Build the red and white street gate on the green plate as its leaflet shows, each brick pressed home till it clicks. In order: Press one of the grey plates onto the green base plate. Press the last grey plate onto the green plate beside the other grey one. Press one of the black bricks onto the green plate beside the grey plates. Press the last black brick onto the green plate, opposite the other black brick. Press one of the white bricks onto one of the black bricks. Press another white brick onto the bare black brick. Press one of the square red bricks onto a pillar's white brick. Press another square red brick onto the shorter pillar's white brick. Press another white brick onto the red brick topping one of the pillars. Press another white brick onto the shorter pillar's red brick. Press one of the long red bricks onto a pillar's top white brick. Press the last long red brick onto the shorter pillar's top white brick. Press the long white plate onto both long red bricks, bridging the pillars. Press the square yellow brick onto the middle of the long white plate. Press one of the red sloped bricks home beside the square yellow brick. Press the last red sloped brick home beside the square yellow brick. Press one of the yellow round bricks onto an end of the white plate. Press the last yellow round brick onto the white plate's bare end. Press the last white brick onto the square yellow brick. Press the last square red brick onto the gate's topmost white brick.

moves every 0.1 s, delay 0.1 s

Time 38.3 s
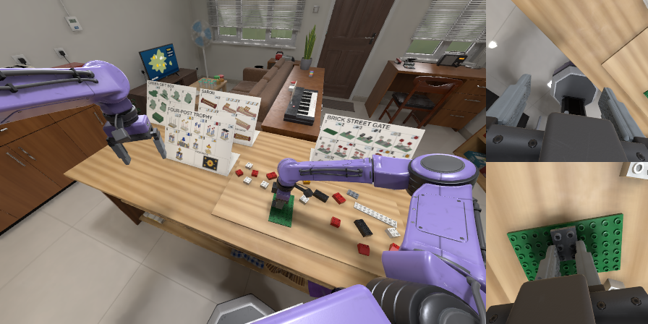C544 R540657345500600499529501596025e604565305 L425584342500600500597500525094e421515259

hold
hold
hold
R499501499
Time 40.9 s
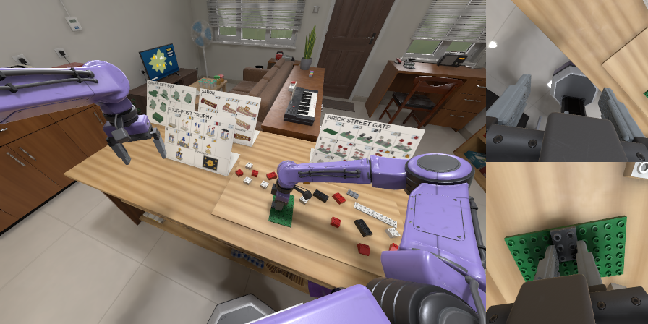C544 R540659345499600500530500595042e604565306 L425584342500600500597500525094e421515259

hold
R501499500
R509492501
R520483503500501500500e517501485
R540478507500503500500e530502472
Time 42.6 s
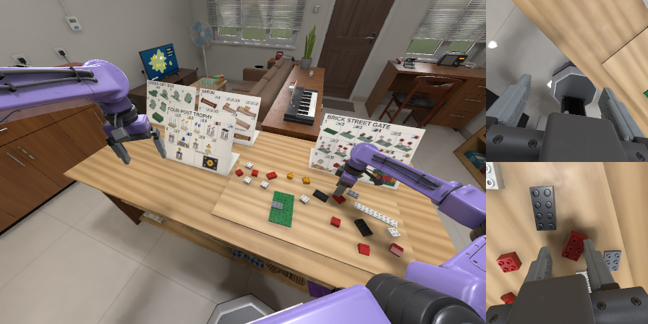C544 R609646357499600500557501582045e626573277 L425584342500600500597500525094e421515259

R569498512500509499500
R554498510501507499500
R541499508
R526499505
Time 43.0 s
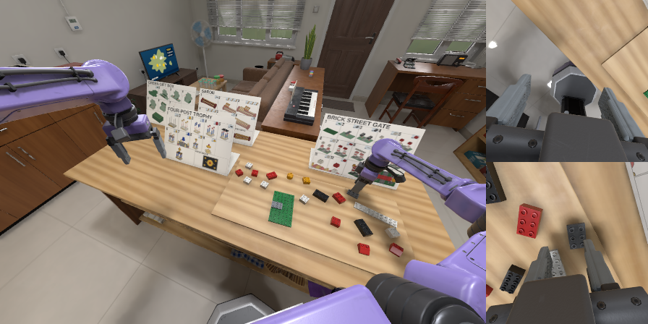C544 R629646360499600500565501576045e625572279 L425584342500600500597500525094e421515259

hold
hold
hold
hold
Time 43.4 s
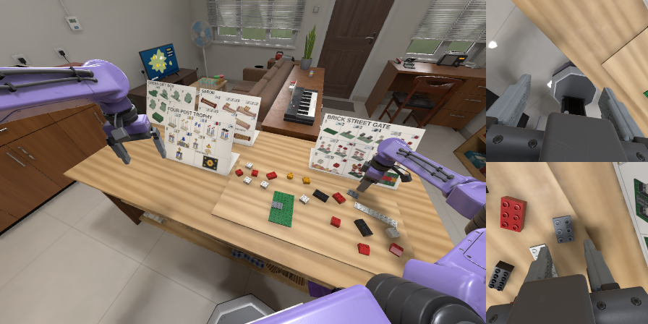C544 R634646361499600500566500575045e624572280 L425584342500600500597500525094e421515259

R499516498500501499500
R498532496500502499500
R498539495
R498535497
R499525499
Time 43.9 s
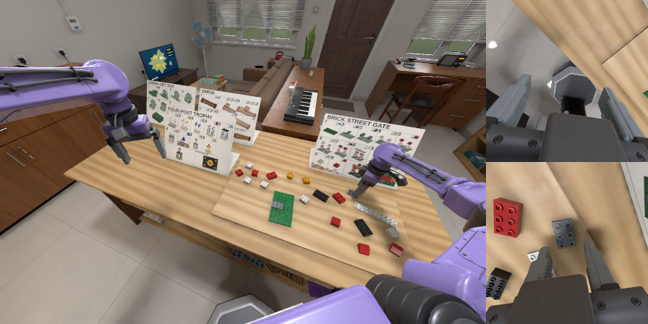C544 R634653361500600500567500575045e624572281 L425584342500600500597500525094e421515259

R500516499
R500509500
hold
hold
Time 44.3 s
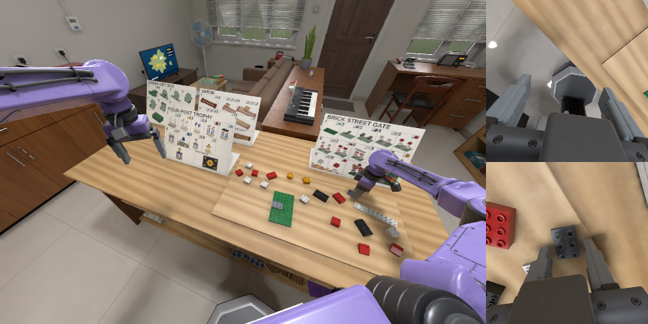C544 R634659360500600500567500574045e623572283 L425584342500600500597500525094e421515259

hold
hold
R500500500500500500460
R500499500500500500460
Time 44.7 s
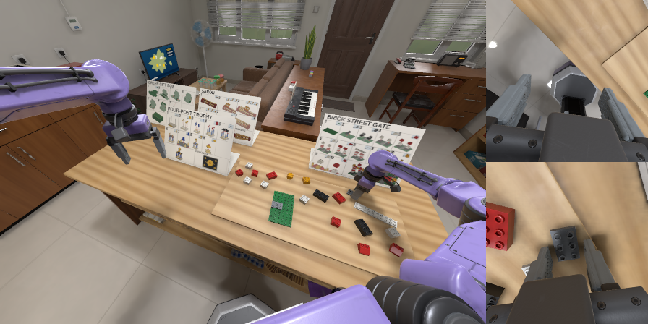C544 R634660360500600500567500574045e623572284 L425584342500600500597500525094e421515259

R500500500500500500463
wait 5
R492486498
R481472495500498500500
R461462491500495500500
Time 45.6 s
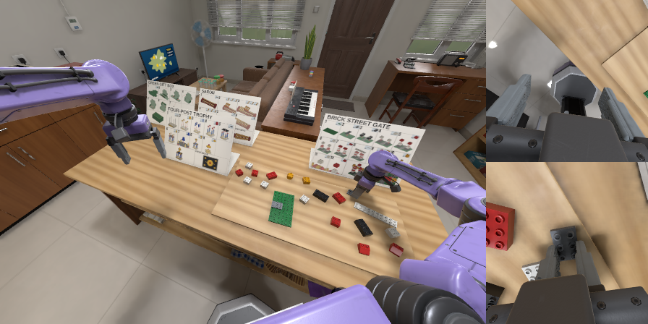C544 R633659360500600500567500574025e623572283 L425584342500600500597500525094e421514259

R442460486500491500500
R426465483499488500500
R417472481499487500500
R413480480499487500500
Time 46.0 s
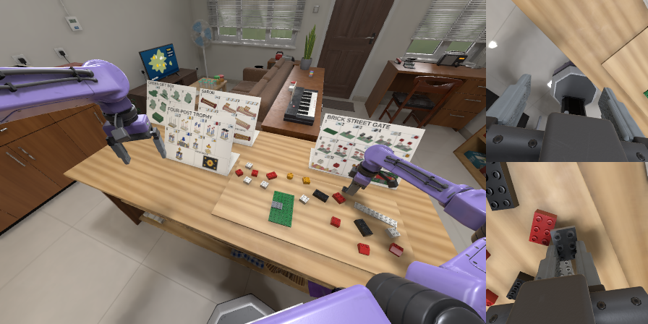C544 R619648357500600501561499579025e626574275 L425583342500600500597500525094e421515259

R411486479499487501500
R410491478500486501500
R409496478500486501500
R409502478500486501500e486483531
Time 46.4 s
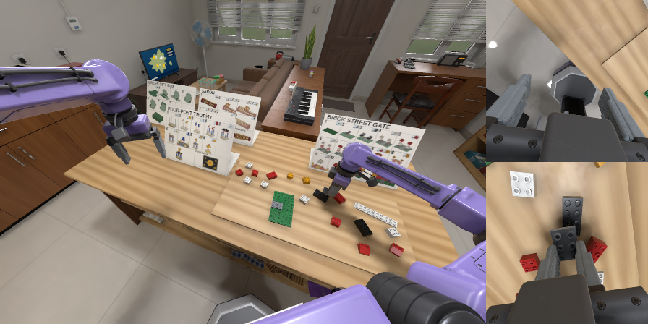C544 R592643351501600500550499587025e626573276 L425584342500600500597500525094e421515259

R411507478499486501500e481481538
R420514480499488501500e477484540
R432519482499489501500e475488539
R451522487
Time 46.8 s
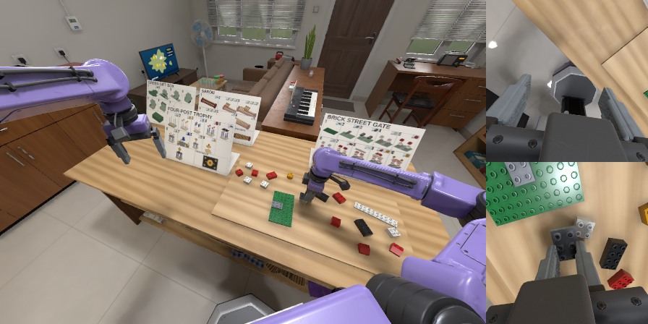C544 R565644345501600500537499593025e621568286 L425583342500600500597500525094e421514259

R468522491500495501500
R483516495
R492510497
hold
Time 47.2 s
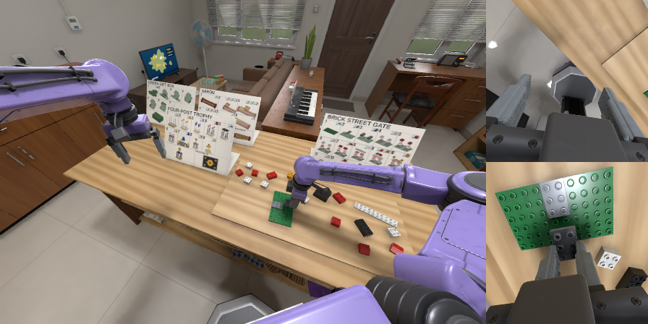C544 R553650342501600500530500595025e615566294 L425583342500600500597500525094e421514259

hold
hold
hold
R500506500
R500512500
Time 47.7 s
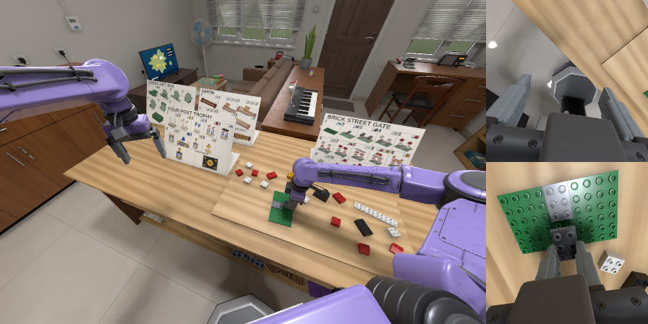C544 R552651341500600500530500595025e615566295 L425583342500600500597500525094e421514259

R499517500
R499516500
R499513500
R500509500
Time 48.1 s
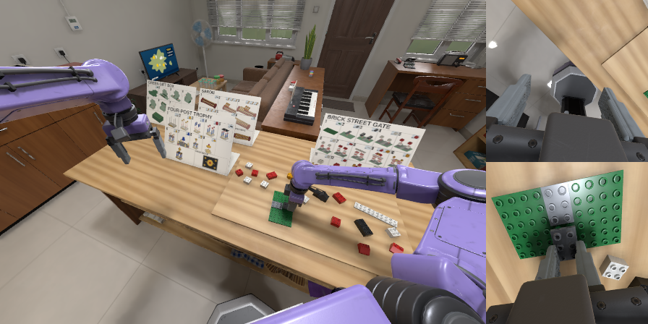C544 R552655341500600500530500595025e614566296 L425583342500600500597500525094e421514259

hold
hold
hold
hold
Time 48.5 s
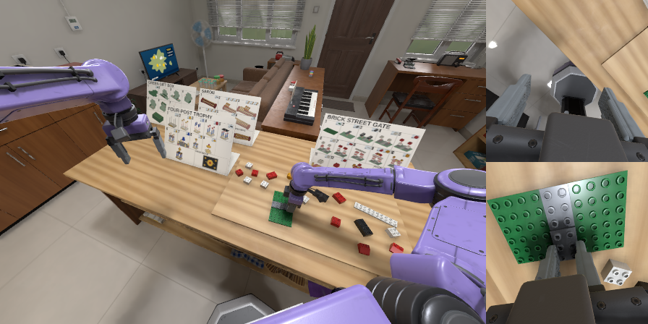C544 R552657341500600500530500595025e613567297 L425583342500600500597500525094e421514259

R499501500500499500500
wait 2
R498502500
R499506500
R499511500
R500514500
R500517500
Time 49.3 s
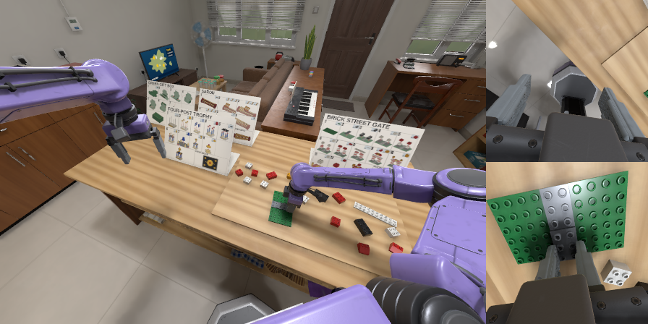C544 R551658342500600501529499596025e613567298 L425583342500600500597500525094e421515259

hold
R500513500
R500507500
R500501500
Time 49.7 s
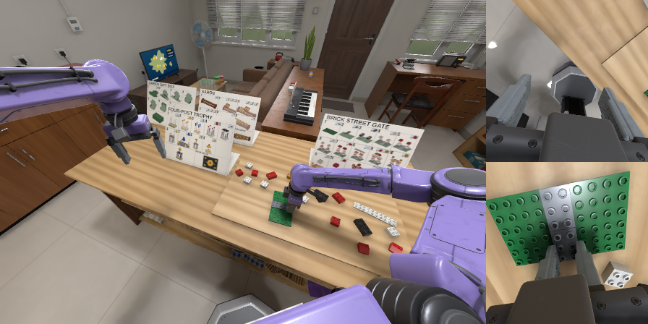C544 R552659343500600501529499596025e613567299 L425583342500600500597500525094e421515260

R500500500
hold
hold
hold
